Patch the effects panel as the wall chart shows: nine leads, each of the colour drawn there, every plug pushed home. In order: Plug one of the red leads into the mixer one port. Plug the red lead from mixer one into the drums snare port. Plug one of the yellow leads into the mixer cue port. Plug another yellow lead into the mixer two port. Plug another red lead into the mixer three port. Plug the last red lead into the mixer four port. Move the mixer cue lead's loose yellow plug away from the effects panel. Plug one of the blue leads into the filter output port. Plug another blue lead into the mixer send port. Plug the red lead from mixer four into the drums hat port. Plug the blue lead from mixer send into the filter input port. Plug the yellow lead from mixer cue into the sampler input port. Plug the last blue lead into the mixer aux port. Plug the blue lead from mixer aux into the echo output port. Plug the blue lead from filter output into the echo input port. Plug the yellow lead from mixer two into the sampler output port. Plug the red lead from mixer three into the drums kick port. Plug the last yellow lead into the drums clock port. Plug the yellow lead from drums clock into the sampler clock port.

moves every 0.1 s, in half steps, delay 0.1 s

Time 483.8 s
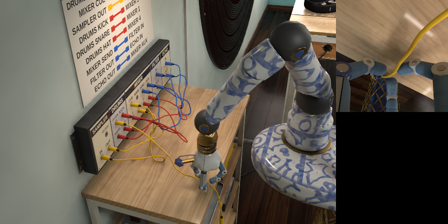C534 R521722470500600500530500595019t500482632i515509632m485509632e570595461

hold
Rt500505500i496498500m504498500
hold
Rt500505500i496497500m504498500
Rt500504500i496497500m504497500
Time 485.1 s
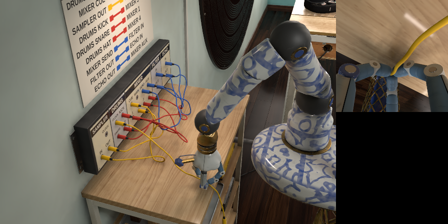C534 R521722470500600500530500595004t500490634i508505634m491505635e570595461

hold
hold
hold
Rt500511492
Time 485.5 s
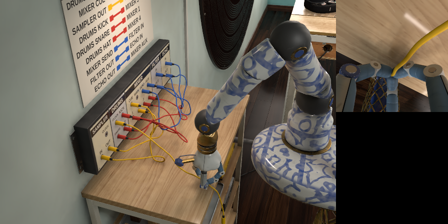C534 R521722470500600500530500595001t500492633i507505633m493505635e570595461

hold
hold
R500494500
R499486502
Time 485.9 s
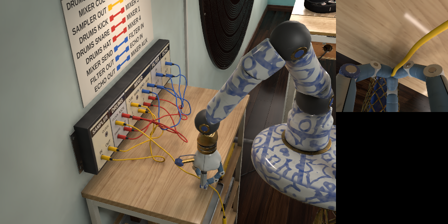C534 R521722470500600500530500595001t500492633i507505633m493505635e570595461

R497472501
R496454502
R495440504
R494430506500498500500
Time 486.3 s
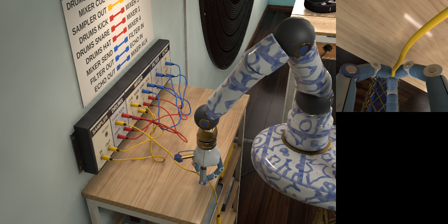C534 R520716470500600500530500595001t500492633i507505633m493505635e573592462

R492428509500494500500
R491426511500490500500
R491428516501480498500
R492428518501470498500
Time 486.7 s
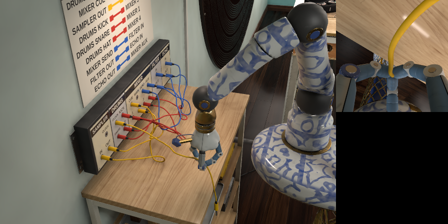C534 R519701472499600499527501596001t500492633i506505633m493505635e581586469

R490430522501462498500
R490432526500458500500
R487436534500456500500
R487440539501456498500
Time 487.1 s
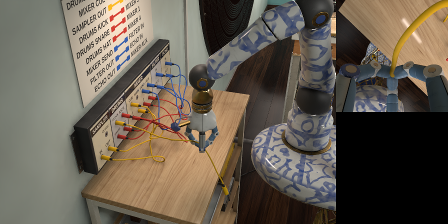C534 R517686477500600500502500600000t500492633i506505633m493505635e587581478

R488446546501456498500
R488452553501454498500
R489460560500454500500
R487470567500456500500
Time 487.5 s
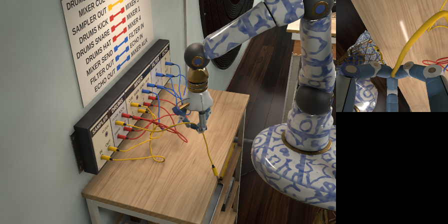C534 R515675487500600500470500595000t500492633i506505633m493505635e589579486

R490480566500458500500
R492490562501462498500e489502503
R496496548503470499500e489502499
R497500533502480501500e492502498
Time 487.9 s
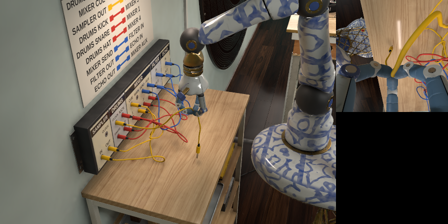C534 R512670500500600499442501582000t500492633i506505632m493505635e588579489

R498502515500488500500e494502499
R496506500500492500500
R489510482502492501500
R484518468502488501500
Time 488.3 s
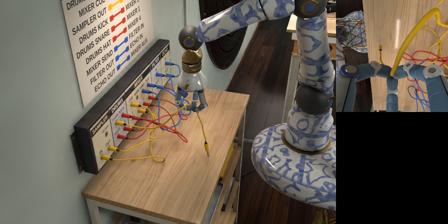C534 R512670504500600499434500575000t500492633i506505632m493505635e586579488

R478526458500482500500
R475532451500478500500
R472536447500476500500
R472540447500476500500
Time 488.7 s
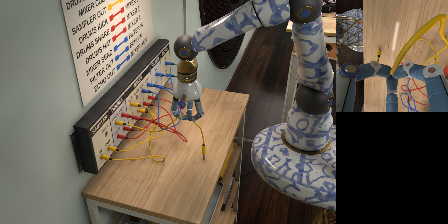C534 R508675496500600500425500566000t500492633i506505632m493505635e582581484

R474544448497476501500
R475546451497476501500
R476544454499478502500
R476546454500478500500
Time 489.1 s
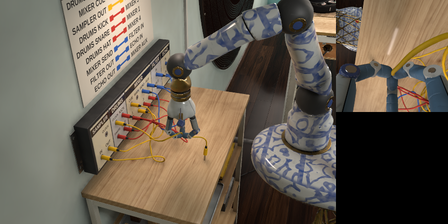C534 R502684485500600500415500552000t500492633i506505632m493505635e574585477

R477550455499482502500
R476552457499486502500
R479552460e469532466
R479554460
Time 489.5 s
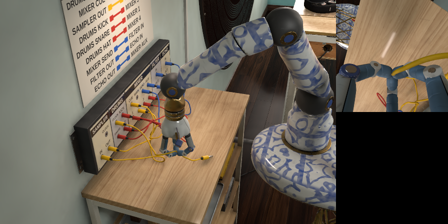C534 R497695475500600500409500541000t500492633i506505632m493505635e567591472

R481556461
R483558465
R483560470
R485560473
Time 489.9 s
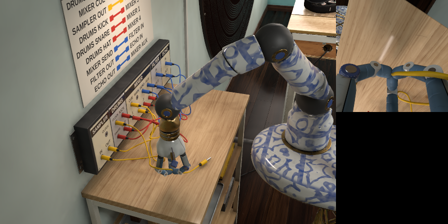C534 R493707467501600500408500540000t500492633i506505632m493505635e560599465

R490556478
R493548484
R494536490
R497524494
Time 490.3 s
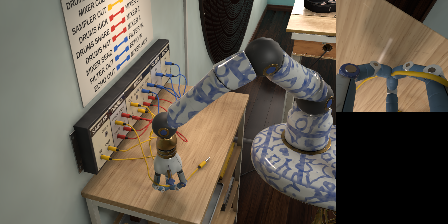C534 R490718462500600500408500540000t500492633i506505632m493505635e555606461

R499512497
hold
hold
hold
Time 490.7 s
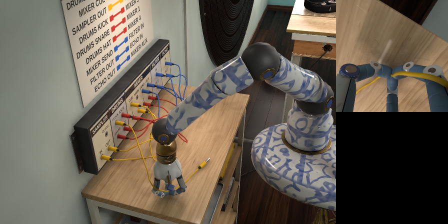C534 R490722462500600500408500540000t500492633i506505632m493505635e553608461

Rt500509493i490492491m512492488
R500502500t500499497i500498496m502498494
Rt500488499i511504499m490505497
Rt500485501i515507501m486508499
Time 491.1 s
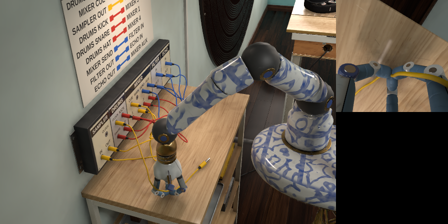C534 R490722462500600499408500540002t500490631i506505631m492505633e553608461

Rt500485502i516508502m486508501
Rt500493501i512506502m492504501
Rt500498500i508504501m498501500
Rt500501500
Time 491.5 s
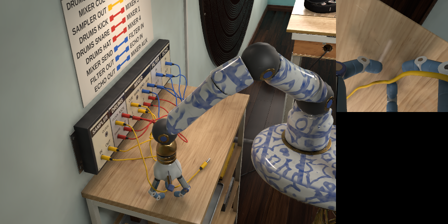C534 R490722462500600500408500540035t500475633i523514633m479512633e553608461

Ri502500500
Ri500499500
Ri499499500
R500502500i498498500
R500504500i497498500
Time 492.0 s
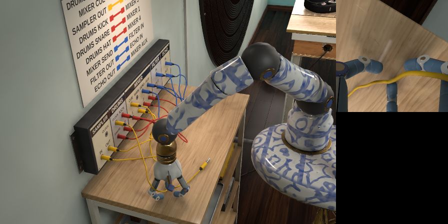C534 R490722462500600500408500540036t500476633i525514633m479512632e553608461

R500506500i497498500
R502504501i497499499
R503502506
R507502516500504500500i498499499
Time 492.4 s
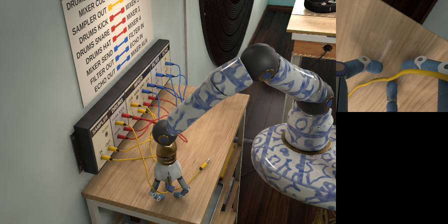C534 R490723462500600500408500540033t500476633i522512633m479512632e553608461

R511502525500510500500
R519502531502514501500i499499500
R527502538502516501500i500500501
R530502540500518500500
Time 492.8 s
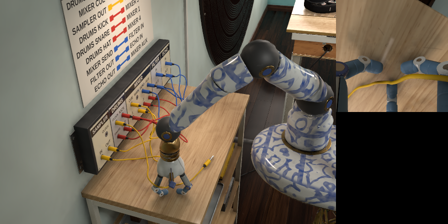C534 R493724467500600500412500547032t500476633i520512632m479512632e553607462

R531502538500518500500
R531502538501514498500
R534500538501510498500e508486509
R534500538501508498500e510486510
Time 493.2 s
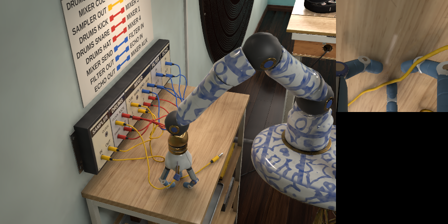C534 R499724475500600500417500556032t500476633i521512633m479512632e555603466

R534498538e510484515
R531498538e507484520
R532500537e505484519
R530500533e505486519
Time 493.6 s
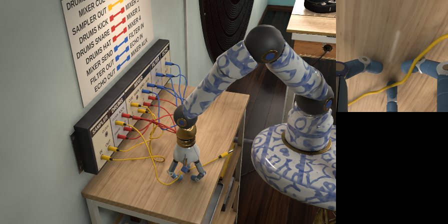C534 R506724483500600500419500559032t500476633i521512633m479512632e557600469

R525500528e505490516
R518500522e503492511
R511500513e502496505
R505500507
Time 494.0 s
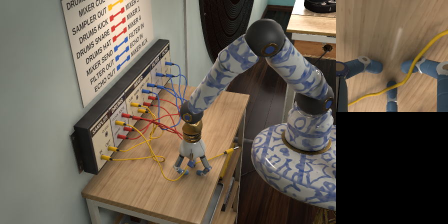C534 R510724489500600500419500558032t500476633i521512633m479512632e557597473

hold
hold
hold
hold
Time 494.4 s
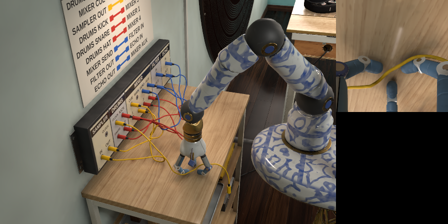C534 R511724489500600500419500558032t500476633i521512633m479512632e557597473

hold
hold
hold
hold
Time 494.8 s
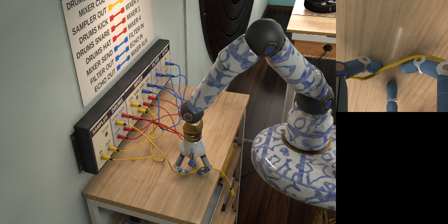C534 R511724489500600500419500558032t500476633i521512633m479512632e557597473

hold
hold
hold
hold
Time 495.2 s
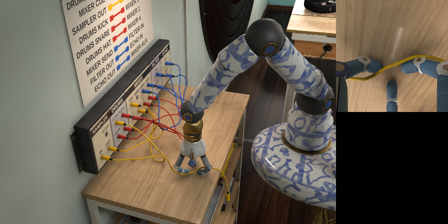C534 R511724489500600500419500558032t500476633i521512633m479512632e557597473

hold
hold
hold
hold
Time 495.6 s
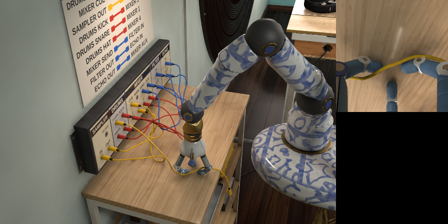C534 R511724489500600500419500558032t500476633i521512633m479512632e557597473

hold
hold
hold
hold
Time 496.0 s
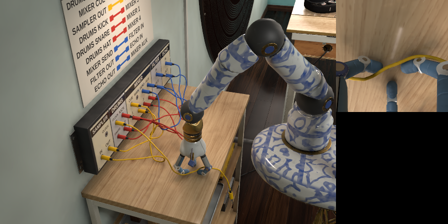C534 R511724489500600500419500558032t500476633i521512633m479512632e557597473

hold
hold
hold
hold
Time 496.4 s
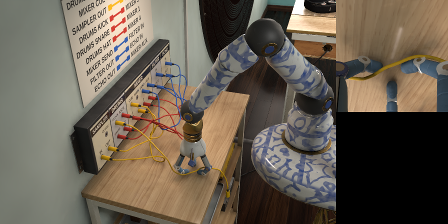C534 R511724489500600500419500558032t500476633i521512633m479512632e557597473

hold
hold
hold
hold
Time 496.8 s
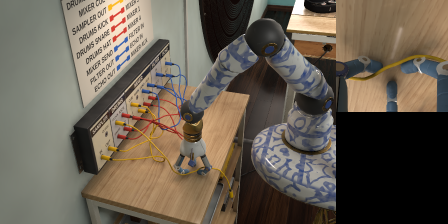C534 R511724489500600500419500558032t500476633i521512633m479512632e557597473

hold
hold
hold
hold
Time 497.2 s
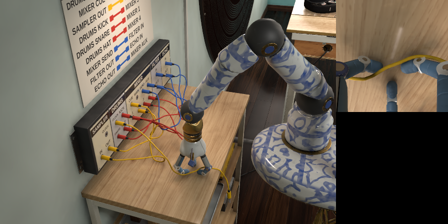C534 R511724489500600500419500558032t500476633i521512633m479512632e557597473

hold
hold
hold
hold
